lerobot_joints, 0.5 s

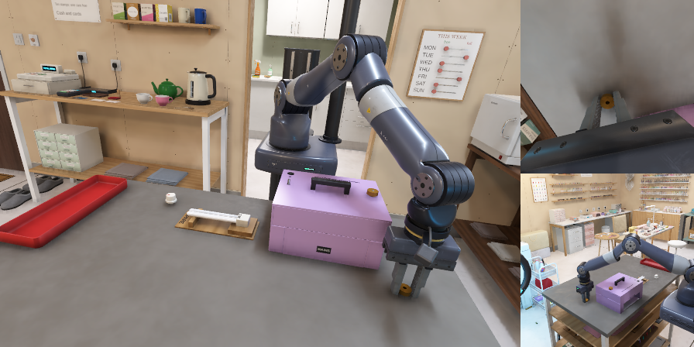R joints -28 72 44 0 64 28, 611 297 884, -1 -1 -100, 1 -100 1, 24. Torso joints 591. Base. Camera 1094 84 1290, -91 -16 -39, -20 98 6
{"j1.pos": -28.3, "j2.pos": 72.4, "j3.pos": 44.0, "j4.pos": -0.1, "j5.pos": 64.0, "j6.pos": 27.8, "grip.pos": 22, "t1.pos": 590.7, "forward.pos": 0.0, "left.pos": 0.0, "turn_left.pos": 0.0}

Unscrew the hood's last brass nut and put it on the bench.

{"j1.pos": -28.4, "j2.pos": 71.8, "j3.pos": 44.2, "j4.pos": -0.1, "j5.pos": 64.4, "j6.pos": 27.8, "grip.pos": 31, "t1.pos": 590.9, "forward.pos": 0.0, "left.pos": 0.0, "turn_left.pos": 0.0}
